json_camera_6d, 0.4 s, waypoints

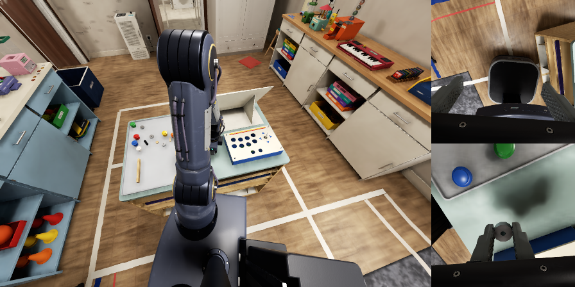R -13 36 760, 0 55 84, 8 -83 55, 24. L -467 331 234, 0 55 83, 12 -83 55, 110. Base. Head -83 57. Camera 755, 0 -55 -83
{"right": {"position": [-0.013, 0.036, 0.760], "rotation": [-0.997, -0.068, 0.041, 0.080, -0.834, 0.546], "gripper": 0.024}, "left": {"position": [-0.467, 0.331, 0.234], "rotation": [-0.993, -0.099, 0.067, 0.119, -0.828, 0.548], "gripper": 0.110}, "base": [0.000, 0.000, 0.000], "head": [-1.451, 0.986]}

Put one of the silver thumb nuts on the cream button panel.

{"right": {"position": [0.079, 0.047, 0.741], "rotation": [-0.999, 0.045, -0.027, -0.052, -0.835, 0.548], "gripper": 0.000}, "left": {"position": [-0.467, 0.332, 0.234], "rotation": [-0.993, -0.099, 0.066, 0.119, -0.828, 0.547], "gripper": 0.110}, "base": [0.000, 0.000, 0.000], "head": [-1.449, 0.986]}
